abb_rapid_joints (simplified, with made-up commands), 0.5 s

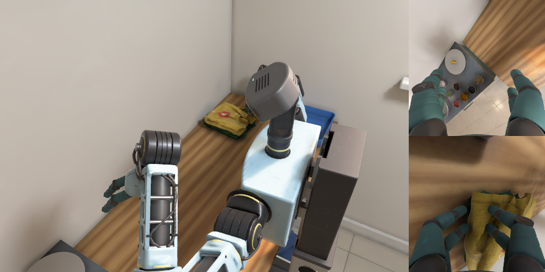R joints 66 81 -90 36 134 -95 -139, 336 -616 42, 11 55 -83, 0 83 56, 34, tips 18 -24 130, 19 26 130, -19 22 130, -19 -22 130. L joints 170 81 -108 127 120 -115 85, 298 311 401, 42 3 -91, -75 -56 -37, 112, tips 19 66 131, 19 -66 131, -19 -66 131, -19 67 131. Torso joints 623. Base. Camera -82 653 987, 37 -68 -63, -89 -45 -4
T_ROB_R: MoveAbsJ [65.9,81.1,-89.7,36.0,134.3,-95.0,-138.6], v10, fine, tool0;
T_ROB_R: g_MoveTo 34.4;
T_ROB_R: Set_thumb [18.5,-24.5,129.8];
T_ROB_R: Set_index [18.6,26.2,130.3];
T_ROB_R: Set_middle [-18.6,22.4,129.6];
T_ROB_R: Set_ring [-18.6,-22.2,129.7];
T_ROB_L: MoveAbsJ [170.5,81.1,-107.6,127.3,119.5,-115.0,84.9], v10, fine, tool0;
T_ROB_L: g_MoveTo 111.7;
T_ROB_L: Set_thumb [19.1,65.5,130.9];
T_ROB_L: Set_index [18.6,-65.8,131.1];
T_ROB_L: Set_middle [-18.6,-66.2,130.9];
T_ROB_L: Set_ring [-18.6,66.6,131.3];
Set_torso [623.0];
Set_base [0.0,0.0,0.0];

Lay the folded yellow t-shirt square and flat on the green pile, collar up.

T_ROB_R: MoveAbsJ [64.4,82.7,-89.2,38.1,136.9,-94.0,-139.9], v20, fine, tool0;
T_ROB_R: g_MoveTo 23.0;
T_ROB_R: Set_thumb [18.5,-17.5,129.3];
T_ROB_R: Set_index [18.6,14.4,128.3];
T_ROB_R: Set_middle [-18.6,11.8,127.7];
T_ROB_R: Set_ring [-18.6,-11.6,127.9];
T_ROB_L: MoveAbsJ [170.6,81.1,-107.6,127.3,119.6,-115.1,84.9], v10, fine, tool0;
T_ROB_L: Set_thumb [19.0,65.7,130.9];
T_ROB_L: Set_index [18.6,-66.0,131.4];
T_ROB_L: Set_middle [-18.6,-65.6,131.2];
T_ROB_L: Set_ring [-18.6,66.5,131.4];
Set_base [-0.1,0.0,0.0];
